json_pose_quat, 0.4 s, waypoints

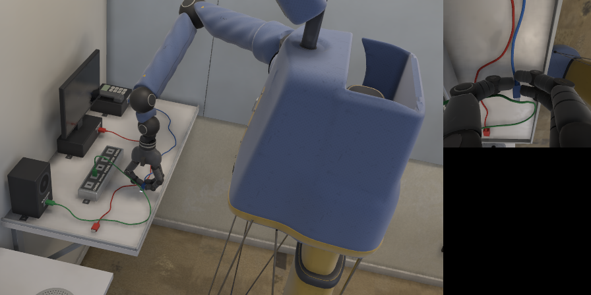R 531 -190 37, 0 5 -100, -100 -5 0, 3, tips 0 -16 158, 15 4 159, -15 15 161. Base. Camera 25 1228 1289, 14 -81 -57, -96 -25 13
{"arm": {"position": [0.531, -0.190, 0.037], "rotation": [0.016, -0.725, 0.689, 0.018], "gripper": 0.003, "thumb": [0.000, -0.016, 0.158], "index": [0.015, 0.004, 0.159], "middle": [-0.015, 0.015, 0.161]}, "base": [0.000, 0.000, 0.000]}

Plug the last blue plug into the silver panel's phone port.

{"arm": {"rotation": [0.014, -0.725, 0.688, 0.018], "gripper": 0.000, "thumb": [0.000, -0.001, 0.149], "index": [0.015, -0.007, 0.152], "middle": [-0.015, -0.001, 0.152]}}
